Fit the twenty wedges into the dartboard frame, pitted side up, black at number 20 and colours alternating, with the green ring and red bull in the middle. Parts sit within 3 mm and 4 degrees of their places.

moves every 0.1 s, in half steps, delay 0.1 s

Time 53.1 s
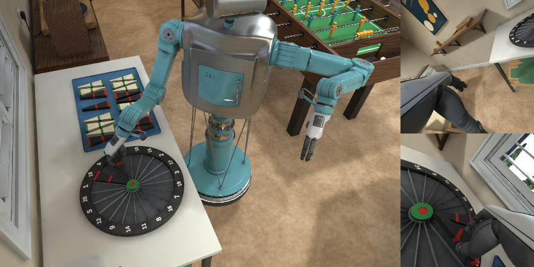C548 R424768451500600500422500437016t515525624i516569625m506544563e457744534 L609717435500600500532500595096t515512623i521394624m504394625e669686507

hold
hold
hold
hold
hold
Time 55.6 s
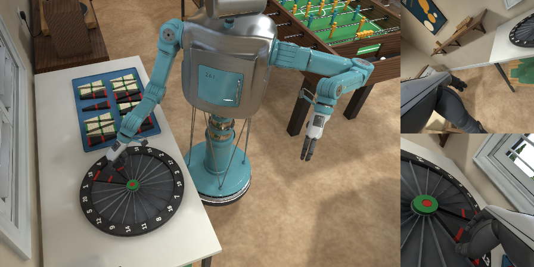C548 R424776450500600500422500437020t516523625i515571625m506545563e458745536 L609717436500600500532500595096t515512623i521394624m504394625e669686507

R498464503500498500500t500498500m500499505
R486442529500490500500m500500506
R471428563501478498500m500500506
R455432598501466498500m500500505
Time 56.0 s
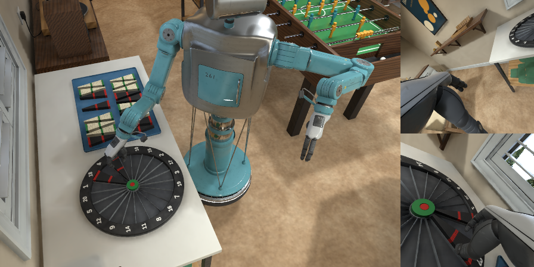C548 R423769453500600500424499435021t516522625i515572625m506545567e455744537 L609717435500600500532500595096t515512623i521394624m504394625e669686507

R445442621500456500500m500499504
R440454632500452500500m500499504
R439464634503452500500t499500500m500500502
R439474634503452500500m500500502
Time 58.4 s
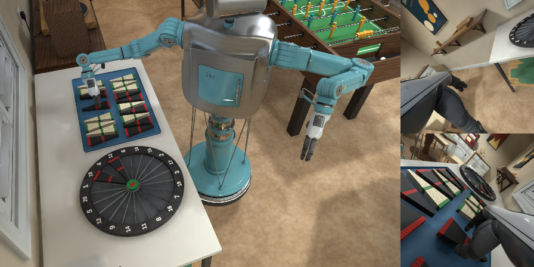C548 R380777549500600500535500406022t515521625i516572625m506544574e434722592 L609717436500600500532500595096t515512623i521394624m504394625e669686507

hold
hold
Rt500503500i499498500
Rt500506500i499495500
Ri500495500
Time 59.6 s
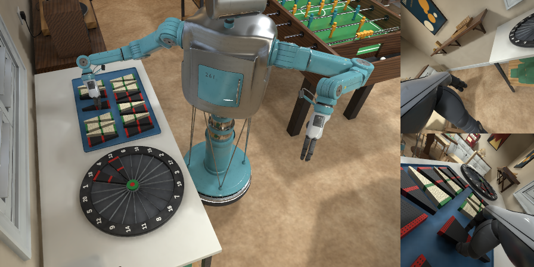C548 R380778549500600500536500407016t515525624i515569625m506544571e434722591 L609717436500600500532500595096t515512623i521394624m504394625e669686507

R500486500m500500497
R501470498500498500500
R507446490500496500500m500500497
R516430475500490500500
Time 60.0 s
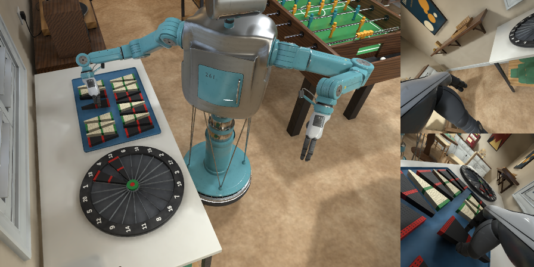C548 R381774549500600500536500407016t515525624i515569625m506544567e434722592 L609717436500600500532500595096t515512623i521394624m504394625e669686507

R537442443500478500500m500500497
R560468412500466500500
R570488395498458499500
R573496390498456499500t500509498m500501499
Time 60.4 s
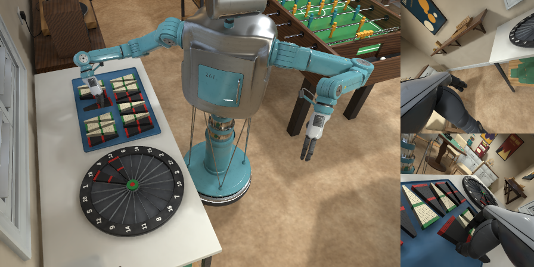C548 R390764535499600500553501415016t515525624i515569625m506544564e433721592 L609717436500600500532500595096t515512623i521394624m504394625e669686507

R575500389498456499500
R575500389498456499500
R575500389498456499500
R573500387500456500500
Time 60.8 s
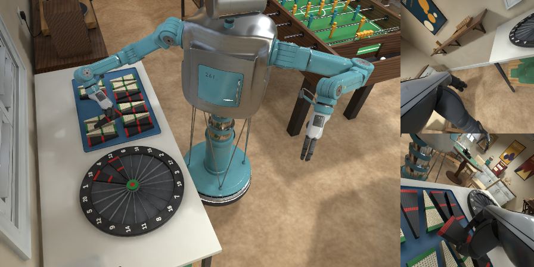C548 R405764512500600500577500436016t515525624i515569625m506545563e427722581 L609717436500600500532500595096t515512623i521394624m504394625e669686507

R573500387500456500500
R572500389498456499500
R575500389497456498500
R575498389498458499500
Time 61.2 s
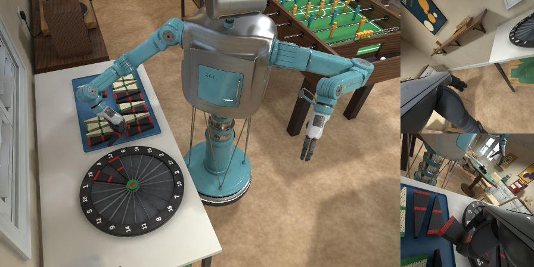C548 R420764488500600501593500464016t515525624i515569625m506545563e422723561 L609717436500600500532500595096t515512623i521394624m504394625e669686507

R575498389498458499500
R571500393499458502500e525488372
R562508406499462502500
R549516424497470500500
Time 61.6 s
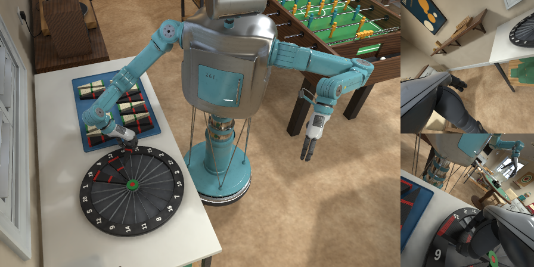C548 R436764465500600501600500495016t515525624i515569625m506545563e426723533 L609717435500600500532500595096t515512623i521394624m504394625e669686507

R530524455498484499500
R513526482500494500500
R502518497
hold
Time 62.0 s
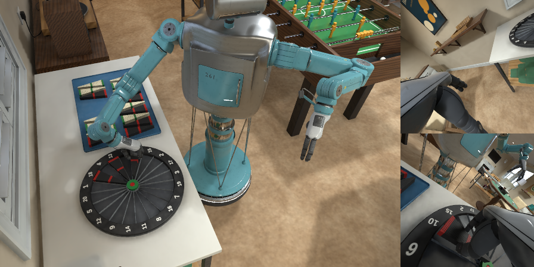C548 R441769457500600501600500506016t515525624i515569625m506545563e432721520 L609717436500600500532500595096t515512623i521394624m504394625e669686507

hold
hold
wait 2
R498506499504502501500
R496512499512502501500
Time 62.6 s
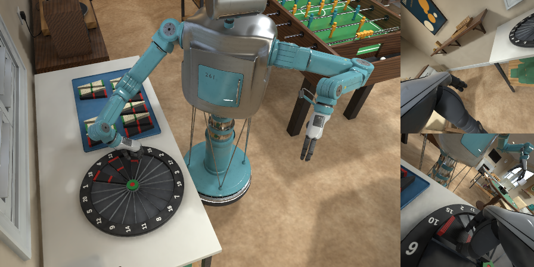C548 R441769457500600500600500505016t515525624i515569625m506545563e432722520 L609717436500600500532500595096t515512623i521394624m504394625e669686507

R497518498512500501500
R500520497507500500500
R501516498
R500512497497500500500
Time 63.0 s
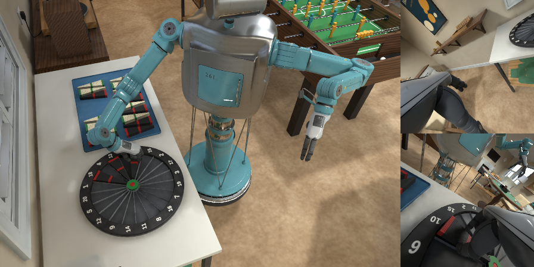C548 R440773457500600507600500505016t515525624i515569625m506545563e434720516 L609717435500600500532500595096t515512623i521394624m504394625e669686507

R500512500490500500500
R500514503487500501500
R499510504490500500500
R499504502
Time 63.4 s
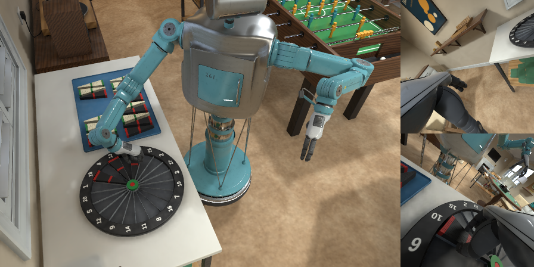C548 R441776457500600502600500505016t515525624i515569625m506545563e433722518 L609717436500600500532500595096t515512623i521394624m504394625e669686507

hold
hold
hold
R500502500t501504499i501495499
Rt501500500i500499500
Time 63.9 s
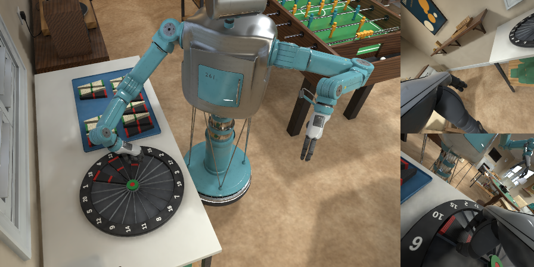C548 R440776457500600500600500505016t515526624i515569625m506545563e433723519 L609717436500600500532500595096t515512623i521394624m504394625e669686507

Rt500499500i500501500
Rt500499500i500502500
Rt500498500i500502500
R500498500
R500486500
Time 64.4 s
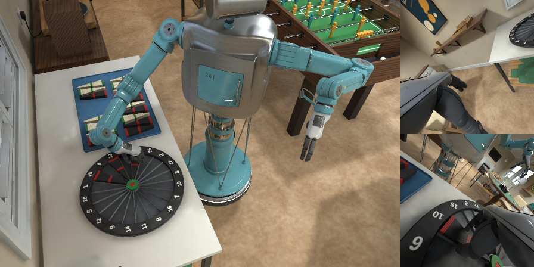C548 R440776457500600500600500505020t515523624i515572625m506545563e433723519 L609717436500600500532500595096t515512623i521394624m504394625e669686507

R498468503501502498500t500498500m500499505
R485446524501508498500m500498507
R468432551500516500500m500499507
R447438585500526500500m500500506e435484609
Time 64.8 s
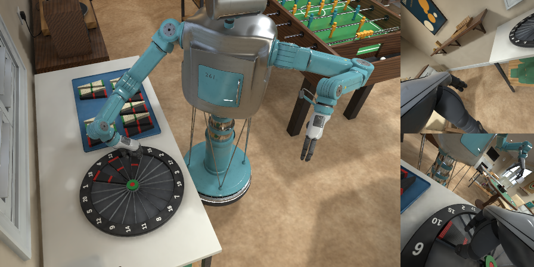C548 R438768460500600500600500501021t515522624i515572625m506543569e431722522 L609717435500600500532500595096t515512623i521394624m504394625e669686507

R435450609500534500500e429474637
R427460620501538498500
R427466620500538497500m500500501
R430472615500536497500m500500501e479460636
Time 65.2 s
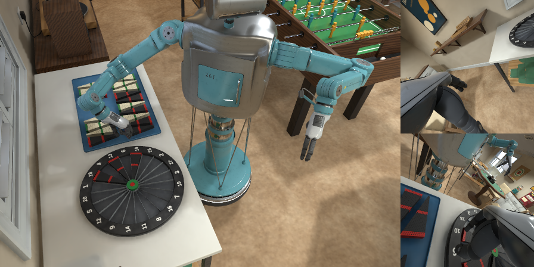C548 R425758483500600500597500476022t515521624i515573625m506543573e418718548 L609717436500600500532500595096t515512623i521394624m504394625e669686507

R433478612501534498500e495464621
R431484611503534500500e511472610
R431490611503536500500e522482601
R430498615500536500500e535496591
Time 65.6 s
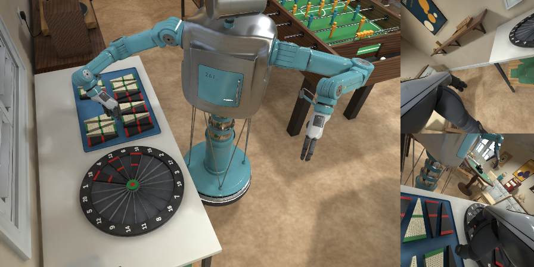C548 R410753506500600499588500452022t515521624i515573625m506543574e417710575 L609717436500600500532500595096t515512623i521394624m504394625e669686507

R428506618502536501500
R425514621503538500500
R425522621503538500500
R425530621503538500500
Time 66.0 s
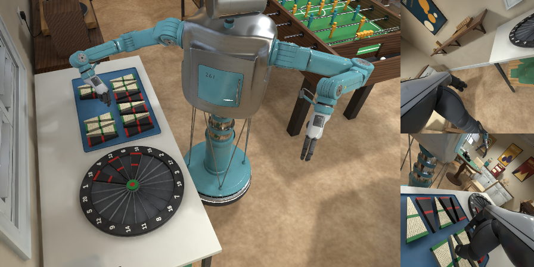C548 R396754531500600499572499430022t515521624i515573625m506543574e425711592 L609717436500600500532500595096t515512623i521394624m504394625e669686507

R425536621502540501500
R428540621502538501500
R429544619503536500500
R441552601503532500500
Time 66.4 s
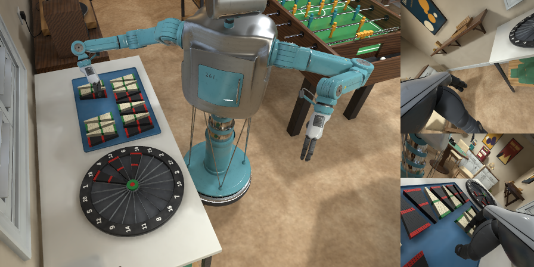C548 R380761556500600499550499413022t515521624i515573625m506543574e431712598 L609717436500600500532500595096t515512623i521394624m504394625e669686507

R456556577502526501500
R473552547502514501500
R490546520503506500500
R499532504
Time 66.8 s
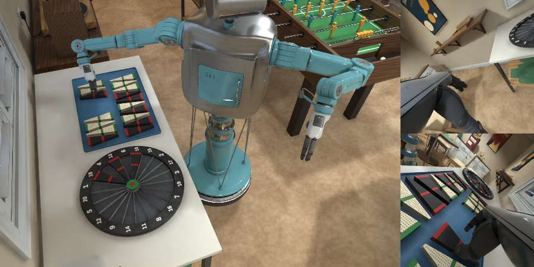C548 R372771570500600499536499407022t515521624i515573625m506543574e428711596 L609717436500600500532500595096t515512623i521394624m504394625e669686507

hold
R502504501
hold
hold
hold
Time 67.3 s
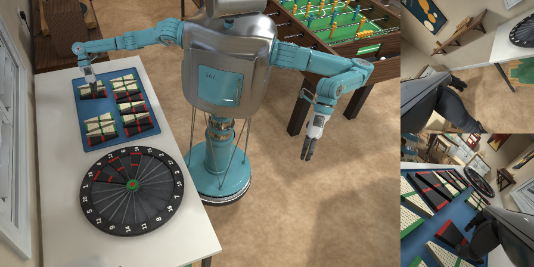C548 R372774570500600500536500407022t515521624i515573625m506543574e428712595 L609717436500600500532500595096t515512623i521394624m504394625e669686507

R502518501500502500500
R500534503
R500526503500502500500
R499510502
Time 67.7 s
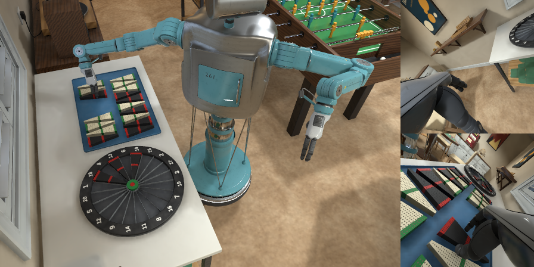C548 R372778571500600500535500406022t515521624i515573625m506543574e428713593 L609717436500600500532500595096t515512623i521394624m504394625e669686507

hold
hold
Rt500503500i500497500
Rt500505500i500495500
Ri500495500
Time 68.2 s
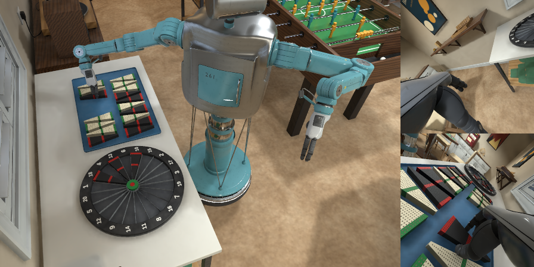C548 R372778571500600500535500406021t515522624i515572625m506543574e427713593 L609717436500600500532500595096t515512623i521394624m504394625e669686507

Rt500499500i500499500
Rt501503499i501495499
Rt501508498i501492498m500500497
Rt501510498i501491498
Rm500500497
Rm500500497
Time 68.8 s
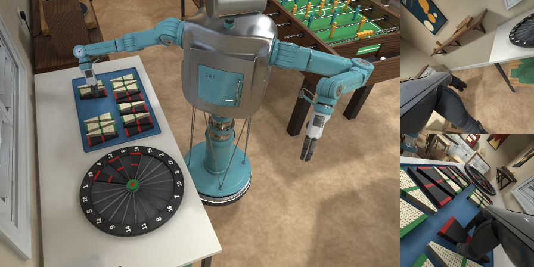C548 R372778571500600500535500406017t515524624i515569625m506543572e428713593 L609717436500600500532500595096t515512623i521394624m504394625e669686507

Ri501491498m500500497
Rm500500497
hold
Rm500500497
hold
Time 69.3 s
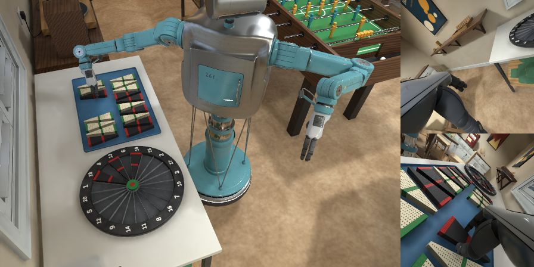C548 R372778571500600500535500406016t515525624i515569625m507543567e428713593 L609717436500600500532500595096t515512623i521394624m504394625e669686507

R500498500m500500497
R500486500
R501468498
R509444487500498500500m500501499e516486532
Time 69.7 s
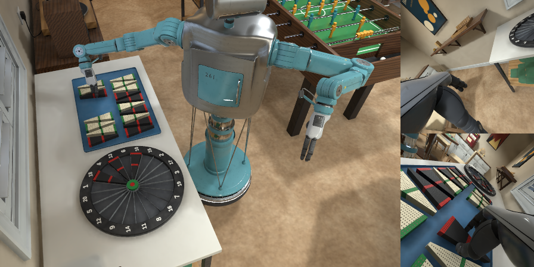C548 R372776571500600500535500406016t515525624i515569625m507543564e428713593 L609717436500600500532500595096t515512623i521394624m504394625e669686507

R526428472500496500500
R556444444500490500500
R584470420498486499500
R600490408498484499500
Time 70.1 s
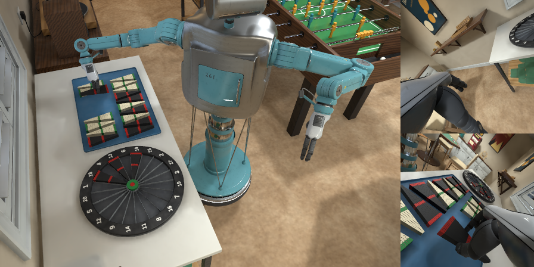C548 R380764562499600501539501408017t515525624i515569625m507544563e433712601 L609717436500600500532500595096t515512623i521394624m504394625e669686507

R604498403498482499500
R601502400498482499500
R598502398497482498500
R594502396497482498500
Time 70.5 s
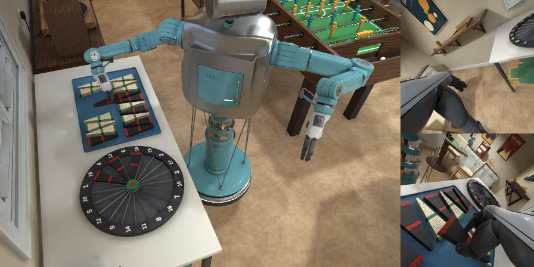C548 R401764542499600501550501414017t515525624i515569625m507544563e442718603 L609717436500600500532500595096t515512623i521394624m504394625e669686507

R591500393498482499500
R588500391498482499500
R585500388498482499500
R580500385498482499500
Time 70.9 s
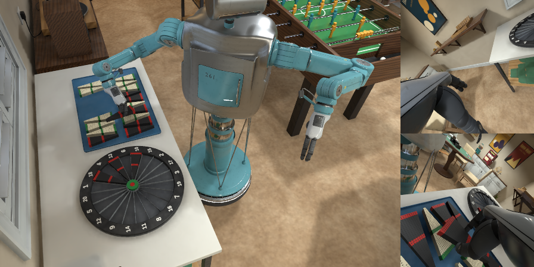C548 R420764520500600501561501421017t515525624i515569625m507544563e440722597 L609717436500600500532500595096t515512623i521394624m504394625e669686507

R577500383498482499500
R573500380498482499500
R570500378498482499500
R567500375497482500500
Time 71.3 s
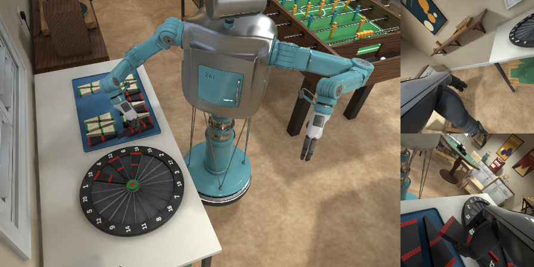C548 R436764495500600501571501429017t515525624i515569625m507544563e431726581 L609717436500600500532500595096t515512623i521394624m504394625e669686507

R564500373497482500500e504530364
R562500372498482499500e520528358
R561500373498482499500e529518360
R555506389499484502500
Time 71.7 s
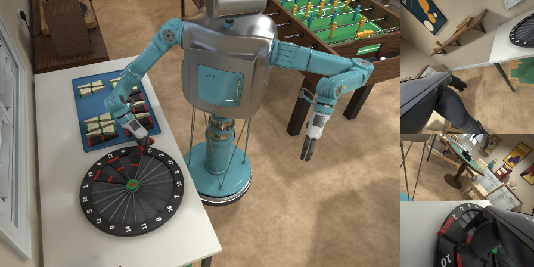C548 R450764469501600501580500439017t515525624i515569625m507544563e430731553 L609717436500600500532500595096t515512623i521394624m504394625e669686507

R545514409499488502500
R529524444497492500500
R511530476
R501522496
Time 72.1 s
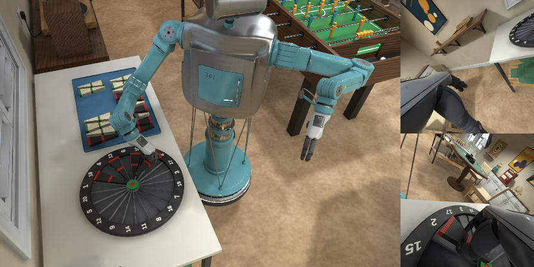C548 R458768453500600500584500446017t515525624i515569625m507544563e436732532 L609717435500600500532500595096t515512623i521394624m504394625e669686507

hold
hold
hold
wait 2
R501506498505502496500
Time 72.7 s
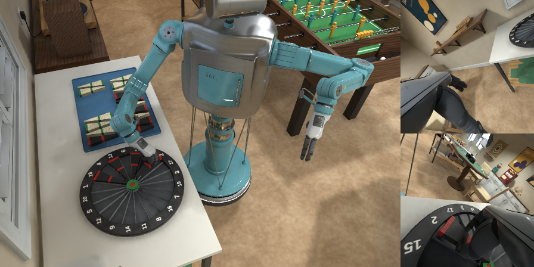C548 R458769452500600500584500446017t515525624i515569625m507544563e437733532 L609717436500600500532500595096t515512623i521394624m504394625e669686507

R503512500509502494500
R501518498509500494500
R500520497
R500516497
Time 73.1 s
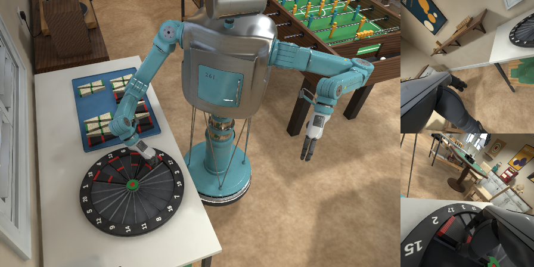C548 R458772452504600505584500445017t515525624i515569625m507544563e438733531 L609717436500600500532500595096t515512623i521394624m504394625e669686507

R498512499499500502500
R500512500494500505500
R500514503490500507500
R500510503492500504500
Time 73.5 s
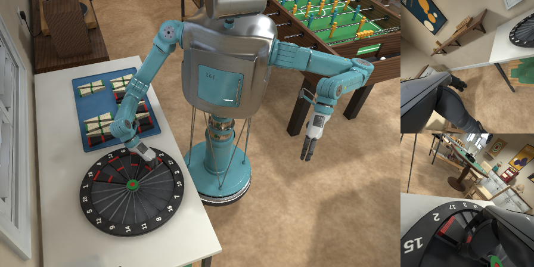C548 R458775452501600502584500445017t515525624i515569625m507544563e438733531 L609717435500600500532500595096t515512623i521394624m504394625e669686507

hold
R500500500
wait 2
R500500500t500504499i500496499
R500502500t500499500i500499500
Ri500501500
Rt500499500i500502500
